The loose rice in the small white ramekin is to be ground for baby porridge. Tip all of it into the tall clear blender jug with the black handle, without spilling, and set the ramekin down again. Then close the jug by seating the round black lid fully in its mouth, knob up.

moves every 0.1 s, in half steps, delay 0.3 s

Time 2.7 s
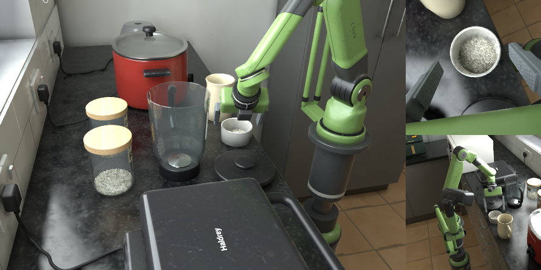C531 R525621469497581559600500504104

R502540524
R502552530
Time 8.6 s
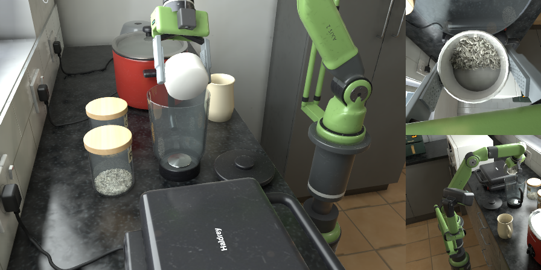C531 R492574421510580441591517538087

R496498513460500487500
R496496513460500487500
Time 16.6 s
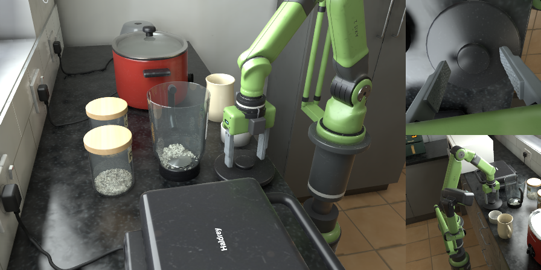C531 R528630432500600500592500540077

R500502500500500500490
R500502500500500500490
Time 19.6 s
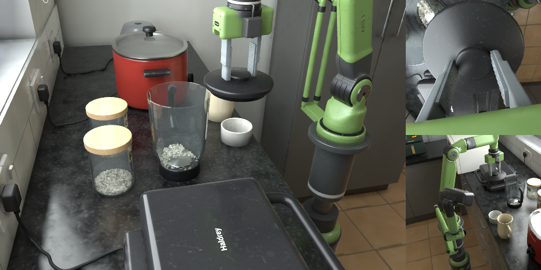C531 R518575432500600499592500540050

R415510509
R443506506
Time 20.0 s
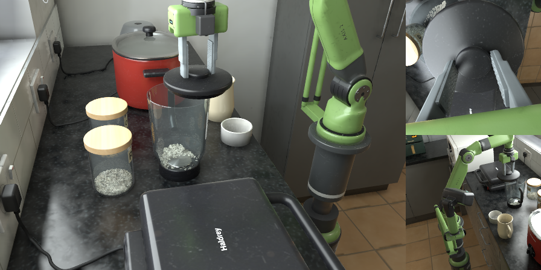C531 R496576435501600500592499540050

hold
hold
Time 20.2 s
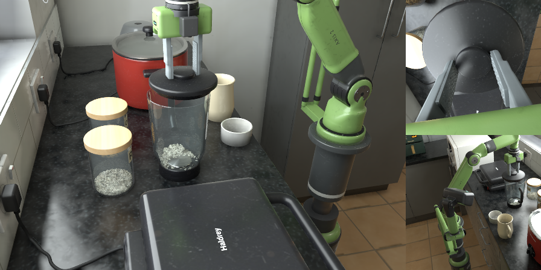C531 R490577435501600500592499540050

R501508498
R501518498
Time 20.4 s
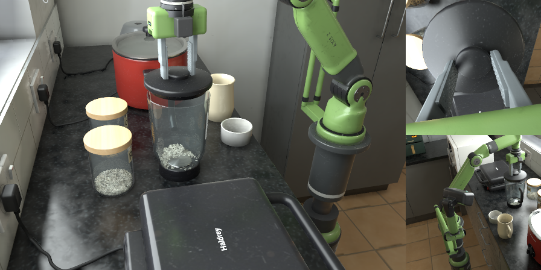C531 R488577435500600500592500540050

R501526498
R500526500
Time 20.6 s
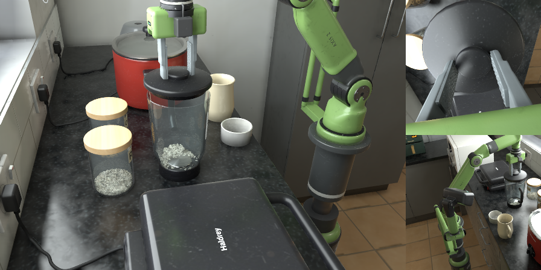C531 R488577435500600500592500540050

R500528500
R500526500
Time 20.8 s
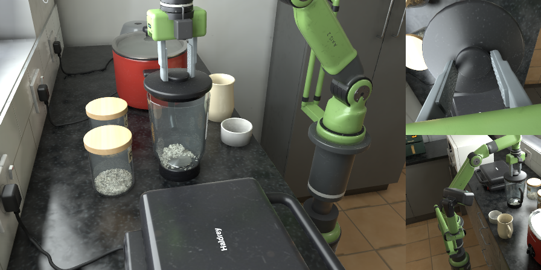C531 R488578435500600500592500540050

R500524500
R500526500
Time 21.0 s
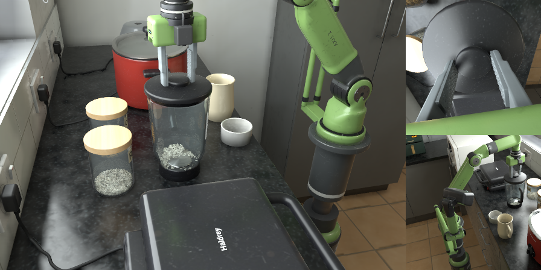C531 R488582435500600500592500540050

R500528500
hold
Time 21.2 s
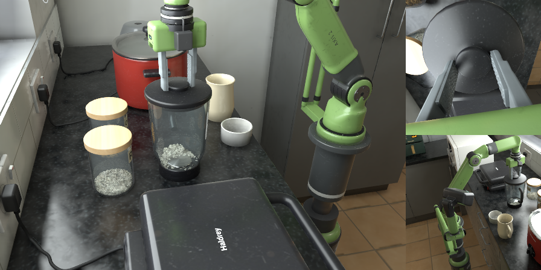C531 R488584435500600500592500540050

hold
R500516500
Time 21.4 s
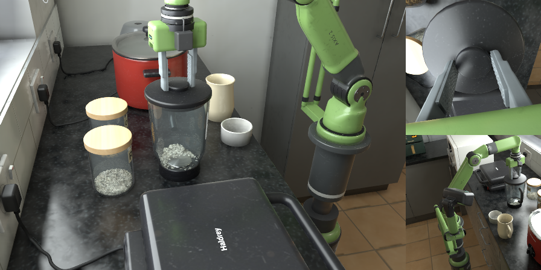C531 R488584435500600499592501540050

R500506500
R500502500
R502498501
hold
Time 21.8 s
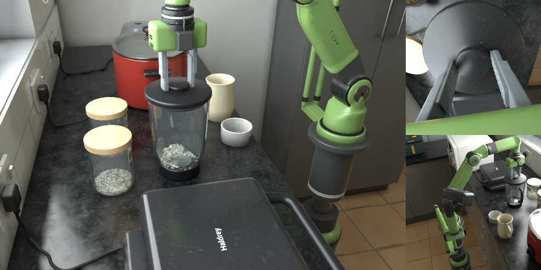C531 R488584435499600499592501540050

hold
hold
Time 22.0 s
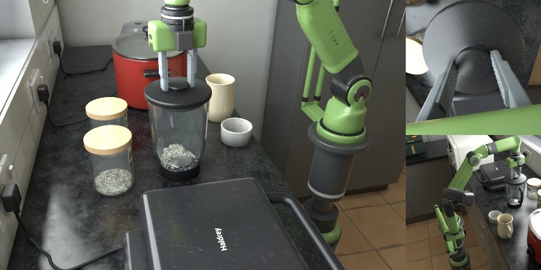C531 R488584435499600499592501540050

R500500500500500500514
hold
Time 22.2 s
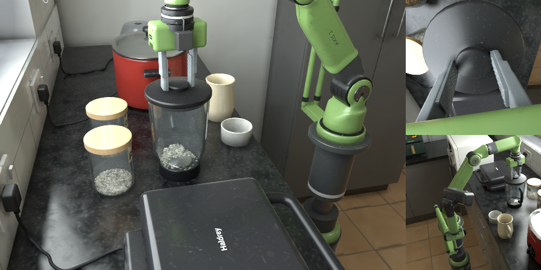C531 R488584435500600500592500540050

hold
hold
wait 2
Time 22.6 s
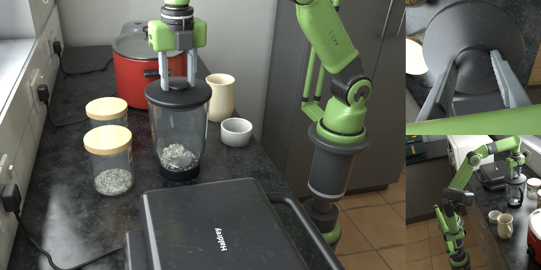C531 R488584435500600500592500540050

R500490500500500500540
R500474500
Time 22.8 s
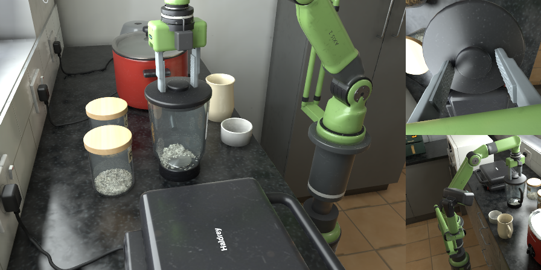C531 R488584435500600500592500540064

R502456501
R508444503
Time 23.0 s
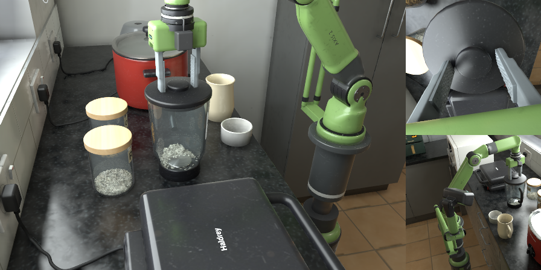C531 R488584435500600500592500540064

R517434506
R528430510
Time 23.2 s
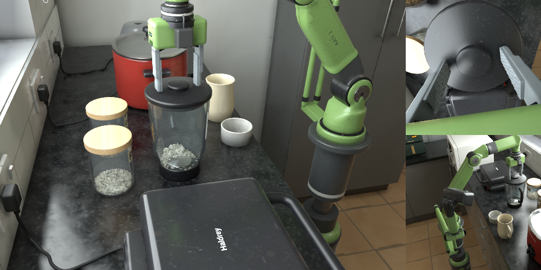C531 R488583435500600500592500540077

R534438512
R534454512
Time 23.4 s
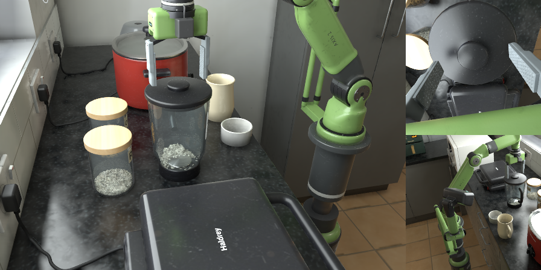C531 R488578435500600500592500540104

R524474510
R513488506
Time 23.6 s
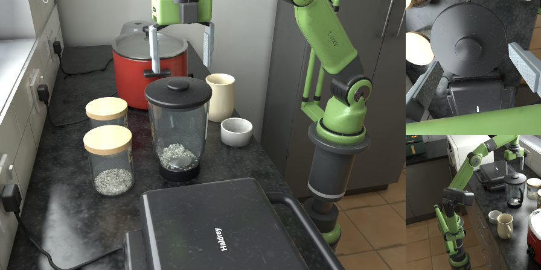C531 R491569436500600500592500540104

R504498501
hold
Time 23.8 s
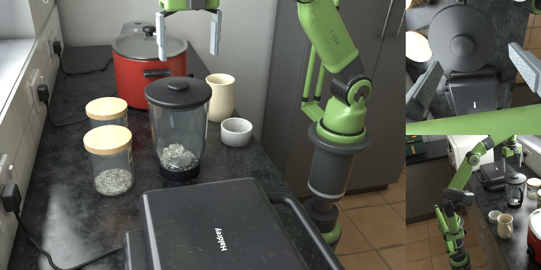C531 R495564437500600499592501540104

hold
hold
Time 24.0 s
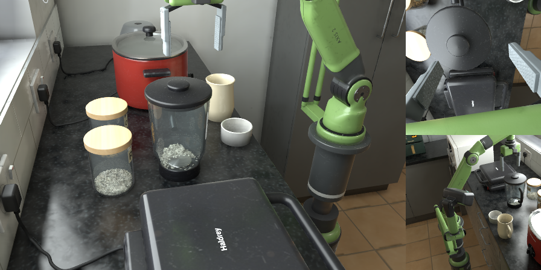C531 R496562438500600500592501540104

hold
hold
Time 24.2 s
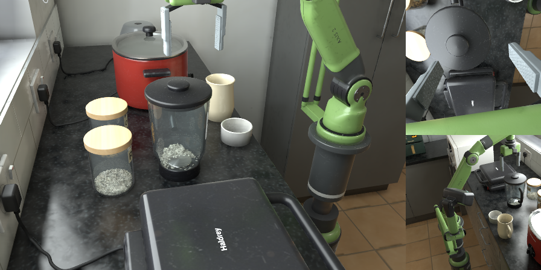C531 R496562438500600500592500540104

hold
hold
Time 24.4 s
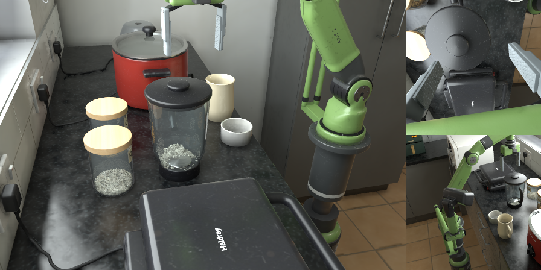C531 R496562438500600500592500540104

hold
hold
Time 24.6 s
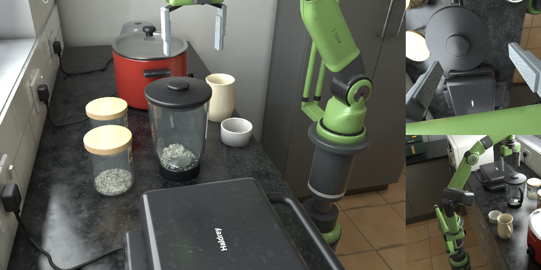C531 R496562438500600500592500540104

hold
hold
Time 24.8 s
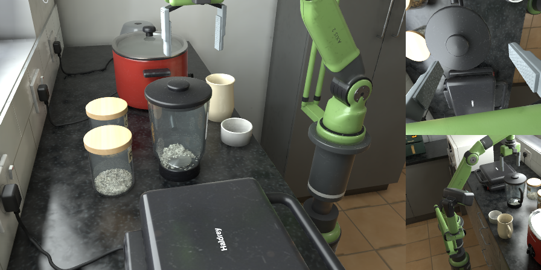C531 R496562438500600500592500540104

done
